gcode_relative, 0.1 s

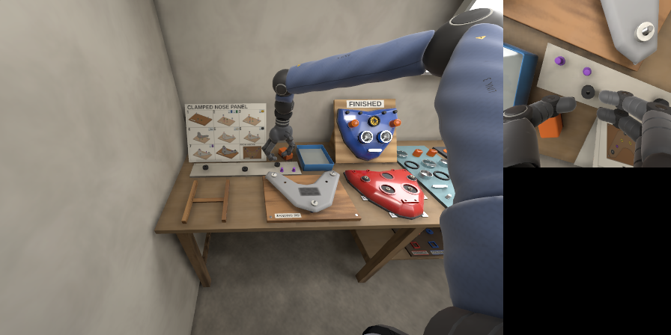R 831 -273 69, -1 0 -100, -17 99 0, 33, tips 0 -28 159, 15 27 160, -15 27 160. Base. Camera 141 -20 599, 76 -13 -64, -17 -99 0

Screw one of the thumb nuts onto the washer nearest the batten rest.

G91 G1 X0.0 Y-0.6 Z-4.5 A0.0 B0.0 C0.0 S32.6
